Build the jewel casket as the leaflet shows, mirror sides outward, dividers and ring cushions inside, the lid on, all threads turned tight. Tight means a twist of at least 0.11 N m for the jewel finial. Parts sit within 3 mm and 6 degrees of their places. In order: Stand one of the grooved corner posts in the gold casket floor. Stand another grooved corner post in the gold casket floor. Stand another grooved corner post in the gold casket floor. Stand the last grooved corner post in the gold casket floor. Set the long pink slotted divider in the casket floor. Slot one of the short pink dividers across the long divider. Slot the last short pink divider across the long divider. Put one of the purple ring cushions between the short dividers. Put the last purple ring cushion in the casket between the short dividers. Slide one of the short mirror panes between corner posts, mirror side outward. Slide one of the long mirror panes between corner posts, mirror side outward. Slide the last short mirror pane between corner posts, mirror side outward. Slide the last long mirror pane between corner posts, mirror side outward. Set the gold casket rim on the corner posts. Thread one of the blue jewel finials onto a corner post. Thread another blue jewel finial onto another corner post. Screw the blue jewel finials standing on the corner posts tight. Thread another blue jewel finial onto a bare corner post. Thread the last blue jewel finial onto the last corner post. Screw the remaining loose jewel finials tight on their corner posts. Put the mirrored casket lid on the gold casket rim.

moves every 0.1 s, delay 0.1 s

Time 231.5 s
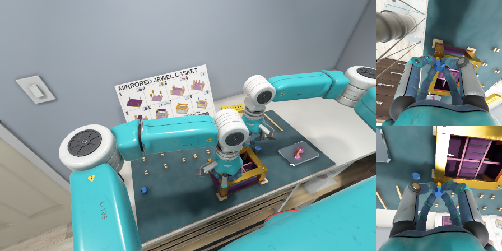C544 R543626356500600500406501535019t500483623i515500623m500515623r483500622e614578360 L517626319501600499403501522020t500516623i517500622m500484624r484500623e446568303

Ri480498489m499479488r520498489 Lm498518491
Ri480498489m499479488r520498489 Lm498518491
Ri480498489m499479488r520498489 Lm498518491
Ri480498489m499479488r520498489 L499499500m498518491
Ri480498489m499479488r520498489 Lm498518491
Ri480498489m499479488r520498489 L499499499m498518491
Ri480498489m499479488r520498489 L500499498m498518491
Ri480498489m499479488r520498489 L501499498m497518491
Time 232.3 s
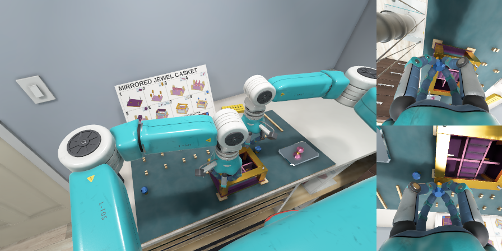C544 R543626356500600500406501535019t500483623i515500623m500515623r483500622e614578360 L516626319501600499403501522020t500516623i517500622m500484624r484500623e445568302

Ri480497489m499479488r520497489 L502499498m497518491
Ri480497489m499479488r520497489 Lm497518491
Ri480497489m499479489r520497489 L502499500m497518491
Ri480497489m499479489r520497489 Lm497518491
Ri480497489m499479488r520497489 L501499501m497518491
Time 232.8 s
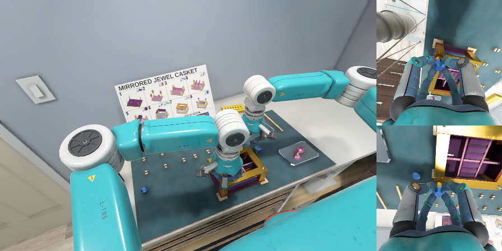C544 R543626356500600500406501535019t500483623i515500623m500515623r483500622e614578360 L517626319501600499403501522020t500516623i517500622m500484624r484500623e446568303

Ri480497489m499479488r520497489 Lm497518491
Ri480497489m498479488r520497489 L500499501m497518491
Ri480497489m498479488r520497489 L499499501t499486493i484500492m497520489r519500489
Ri480497489m498479488r520497489 L499499500t499485491i482500490m497522487r522500487
Ri480497489m498479488r520497489 L500499499t499483491i480500489m497524486r524500486
